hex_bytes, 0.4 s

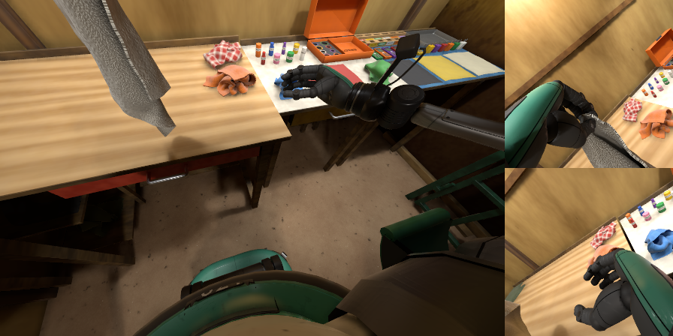R 96 229 373, -97 25 3, 2 -1 100, 40, tips 15 19 124, 21 74 125, 4 75 125, -12 75 121, -28 77 109. L -206 -50 309, 8 85 52, -13 52 -84, 0, tips 16 -48 120, 22 -60 125, 4 -58 124, -12 -54 121, -27 -56 109. Base. Head -17 49. Camera 1239, 4 85 53, 100 -5 0

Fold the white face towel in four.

7FF7FF7FA80080080095B8008008008008008008008008008008008008008008008078018067F27F7806FFF80080080080080080080080080080080080080080080095FA427FB800800
